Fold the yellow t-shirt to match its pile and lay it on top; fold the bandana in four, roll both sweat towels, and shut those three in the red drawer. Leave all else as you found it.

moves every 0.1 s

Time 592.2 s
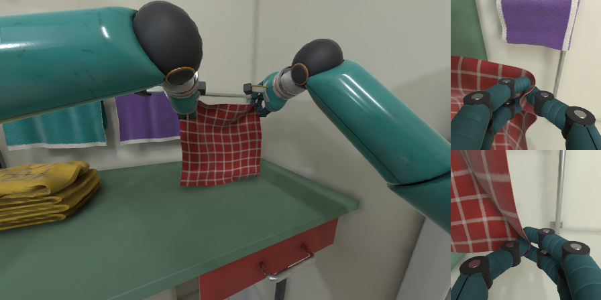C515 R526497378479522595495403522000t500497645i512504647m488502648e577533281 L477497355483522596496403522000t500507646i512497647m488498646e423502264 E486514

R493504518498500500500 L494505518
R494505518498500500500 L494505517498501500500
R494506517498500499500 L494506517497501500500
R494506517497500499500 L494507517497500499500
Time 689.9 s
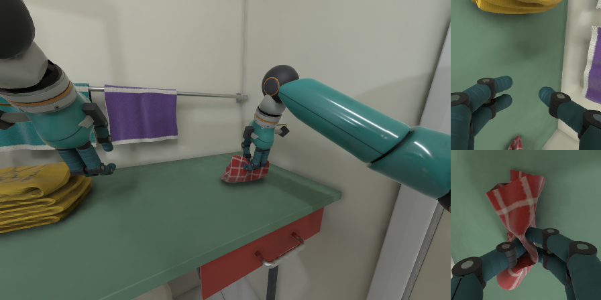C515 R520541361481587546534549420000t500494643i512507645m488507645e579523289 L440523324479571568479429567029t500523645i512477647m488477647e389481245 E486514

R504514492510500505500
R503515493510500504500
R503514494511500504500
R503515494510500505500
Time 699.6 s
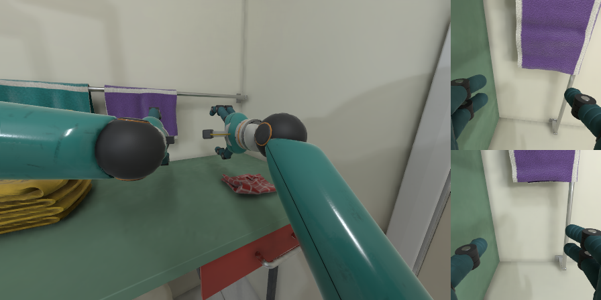C515 R496517360455508589496400508087t500447645i512552647m488552647e542551248 L458517350471509595498400509087t500553646i512448647m488448647e410497260 E486514

Re516503508
hold
hold
hold
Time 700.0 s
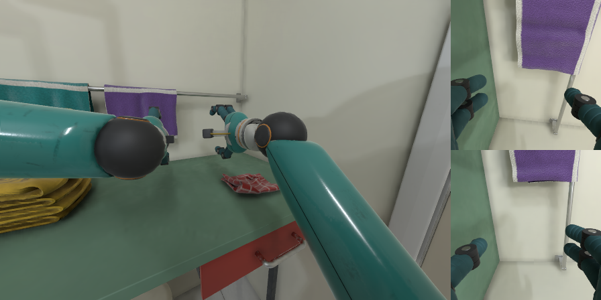C515 R496516360455508589496400508087t500447645i512552647m488552647e546551250 L457517350471509595498400509087t500553646i512448647m488448647e410497260 E486514

B502499503
B511494515
B525487533
B538481549
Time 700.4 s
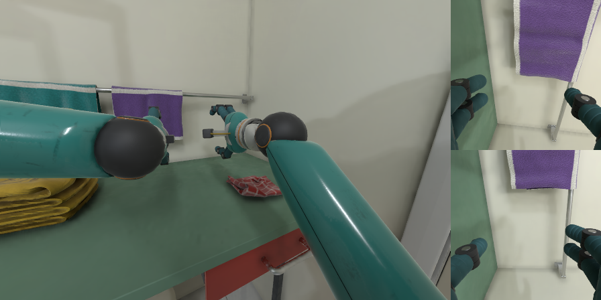C514 R496516360455508589496400507087t500447645i512552647m488552647e546551252 L457516350471508595498400508087t500553646i512448647m488448647e410497261 E486514

B546479558
B546479558
B539482550
B528487536
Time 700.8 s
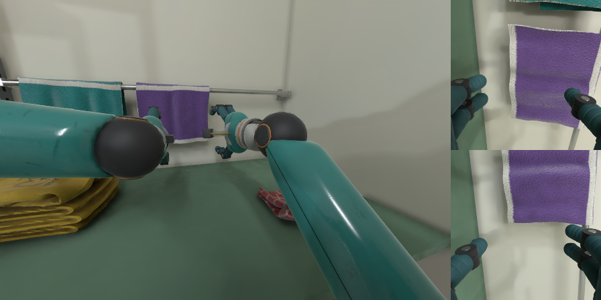C515 R496517360455509589496400508087t500447645i512552647m488552647e546551249 L457517350471509595498400509087t500553646i512448647m488448647e410497259 E486514

B513494518
hold
hold
R500498498
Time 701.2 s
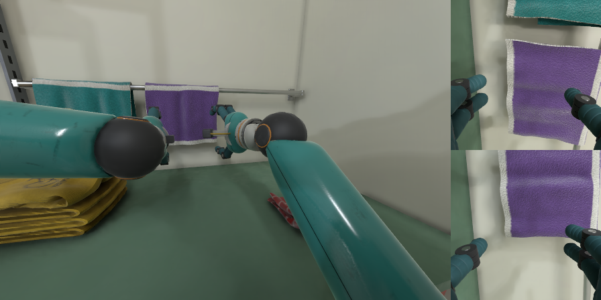C514 R496516360455508589496400507087t500447645i512552647m488552647e546551251 L457516350471509595498400508087t500553646i512448647m488448647e410497260 E486514

hold
hold
hold
hold
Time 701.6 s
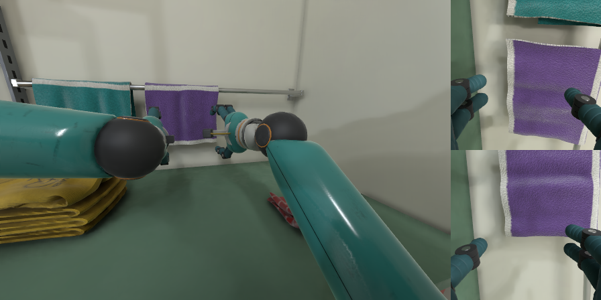C515 R496516361455509589496400508087t500447645i512552647m488552647e546551250 L457517350471509595498400509087t500553646i512448647m488448647e410497260 E486514

hold
hold
hold
Re512501506
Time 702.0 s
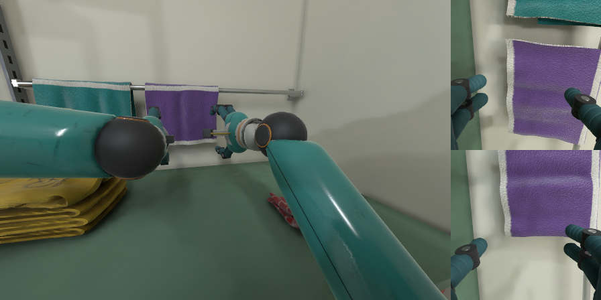C515 R496516361455508589496400508087t500447645i512552647m488552647e546551250 L457517350471509595498400509087t500553646i512448647m488448647e410497260 E486514

Re528501514
R500500500e535499518
R499500500e536496520
Re536493521
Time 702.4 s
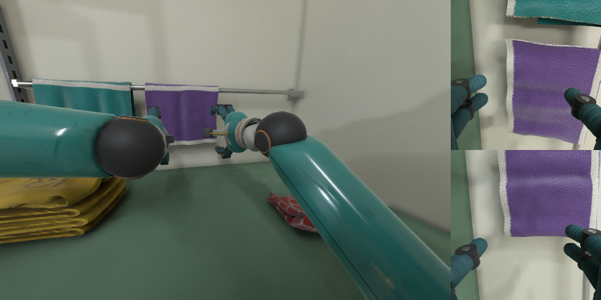C515 R496516361455508589496400507087t500447645i512552647m488552647e559551258 L457516350471509595498400509087t500553646i512448647m488448647e410497260 E486514

Re535490521
R500500499e534487522
Re533484522
R499501500e531481523
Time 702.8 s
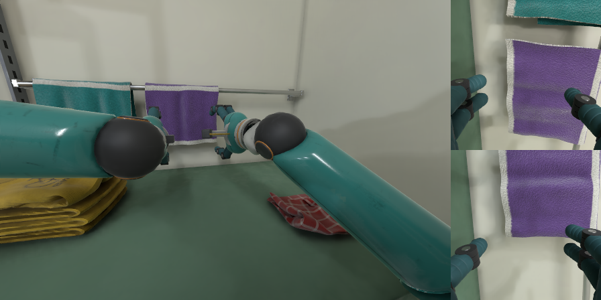C515 R496516360455508589496400507087t500447645i512552647m488552647e574545267 L457517350471509595498400509087t500553646i512448647m488448647e410497260 E486514

Re529478523
R500501500e528475523
Re524476520
hold
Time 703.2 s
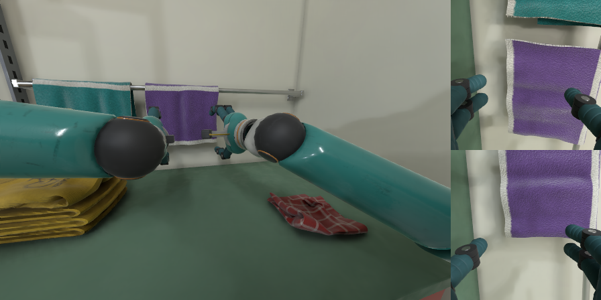C515 R496516361456508589496400507087t500447645i512552647m488552647e585535277 L457517350471509595498400509087t500553646i512448647m488448647e410497260 E486514

hold
hold
hold
R500500500
R499501503t500494500i500506499m500506499 L499500503501500500500t500506500i500494500m500494500
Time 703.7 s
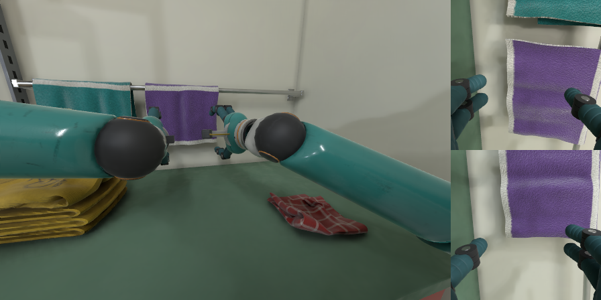C515 R496516361455508589496400507088t500447645i512552647m488552647e586535277 L457517350471509595498400508088t500553646i512448647m488448647e410497260 E486514

R496502510502499501500 L497501509502500501500
R494502515504499502500t500495500i500505500m500505500 L496502514504500501500i500495500
R494503516504500502500 L495502515505500501500
R495503516504500502500e490502502 L495502515504500501500
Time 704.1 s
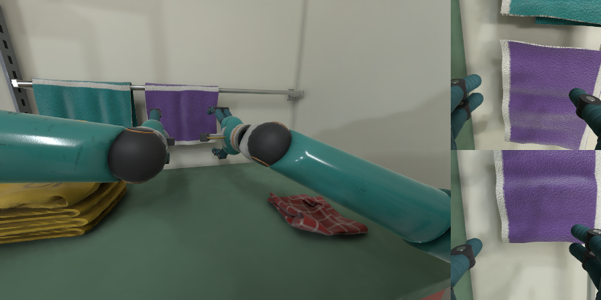C515 R494517367455503589499400502100t500441645i512558647m488558647e582535277 L455517356471503596499400503098t500558646i512443647m488443647e412498260 E486514

R495502516504500503500e489501502 L495502515504500502500
R495502516505500503500 L496501516505500502500
R494502517505500502500 L496501516505500501500
R494504517505500502500 L495503515505500501500
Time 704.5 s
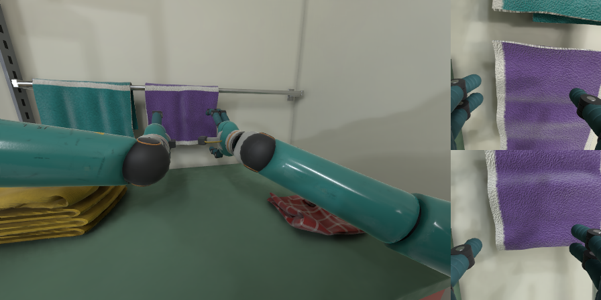C515 R491518374454495589502400495100t500441645i512558647m488558647e576537278 L453518363471495595501400495099t500559646i512443647m488443647e415500262 E486514

R494501516506500503500 L495503515506500502500
R494501516506500503500 L496503515506500502500
R494501516506500503500 L496502515506500502500
R495501516506500503500 L496502515506500501500
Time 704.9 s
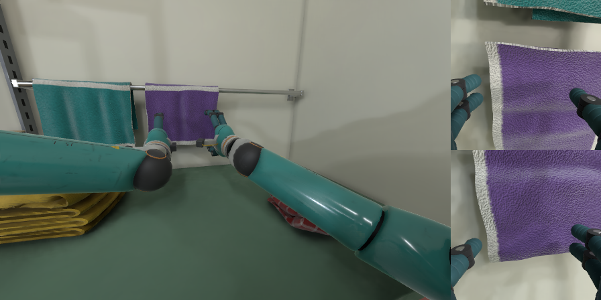C515 R489519381454485588507401486100t500441645i512558647m488558647e565539275 L451518370471485594505401486099t500559646i512443647m488443647e420502263 E486514

R496500515506501503500 L495503514506500501500
R496499514506501503500 L496503513506500502500
R498497514505501502500 L497502511505500502500
R498503509504501501500 L498501508504500501500
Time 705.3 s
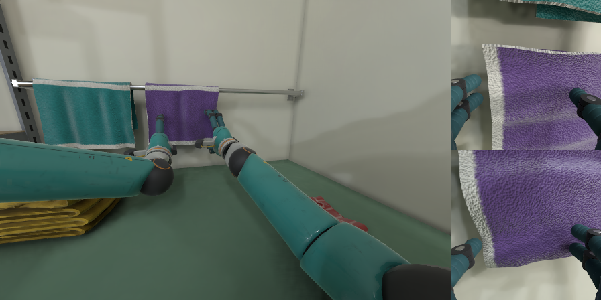C515 R487518387455476586511403478100t500441645i512558647m488558647e544540269 L450519376471477593507403478099t500559646i512443647m488443647e426505265 E486514

R497507506503500501500e453486489 L498501507504500501500
R496508505503500502500e469486497 L498502508504500501500
R498502505503501502500 L499501506503500501500
hold
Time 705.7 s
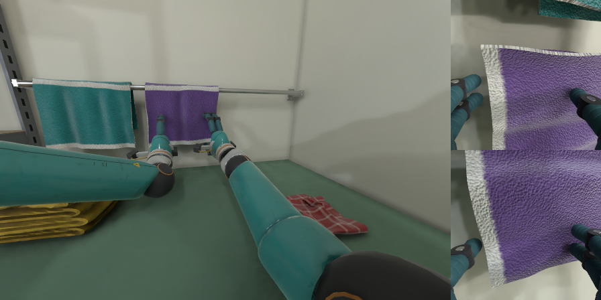C515 R485520388456471585513404474100t500441645i512558647m488558647e529535266 L449519378472471592508404473099t500559646i512443647m488443647e431506266 E486514

hold
hold
hold
hold
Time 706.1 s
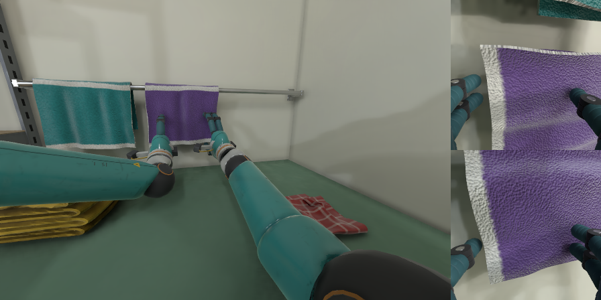C515 R485520389456471585513404474100t500441645i512558647m488558647e529534267 L449519378472471592508404473099t500559646i512443647m488443647e431506266 E486514

hold
hold
hold
hold
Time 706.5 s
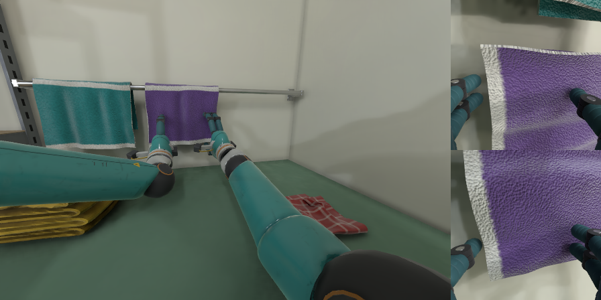C515 R485520389456471585513404474100t500441645i512558647m488558647e529534267 L449519378472471592508404473099t500559646i512443647m488443647e431506266 E486514

hold
hold
hold
hold
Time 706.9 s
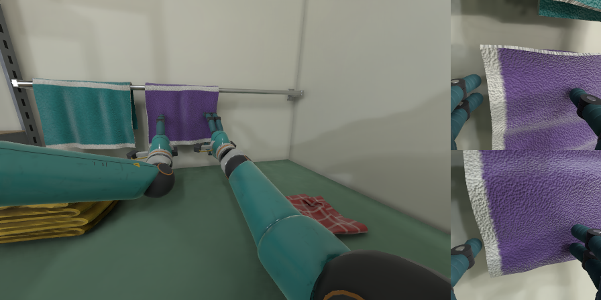C515 R485520389456471585513404474100t500441645i512558647m488558647e529534267 L449519378472471592508404473099t500559646i512443647m488443647e431506266 E486514

hold
hold
R500495500 L500497500
R500491500 L500493501
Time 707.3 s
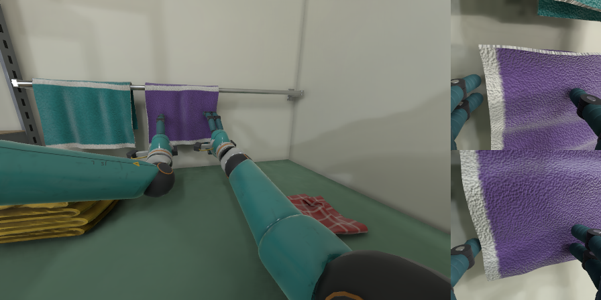C515 R485518389456471585513404474100t500441645i512558647m488558647e529535267 L449518378472471592508404473099t500559646i512443647m488443647e431506266 E486514

R500490500 L500490501
R500491499 L500491500
R500490499 L500491498
R500490498 L501491497
